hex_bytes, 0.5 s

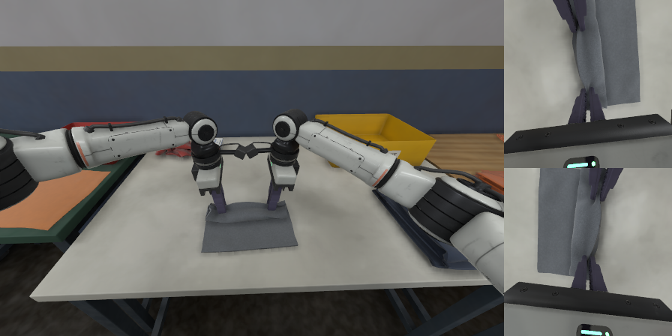R 59 420 401, -10 99 3, -7 -4 100, 7. L -90 422 392, 9 100 5, 6 4 -100, 8. Base. Head 0 35. Camera 449, 0 58 81, 100 0 0

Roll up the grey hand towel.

8197A96E143D7E37BFF7C8138526E1BAD80C854F71800800800800800
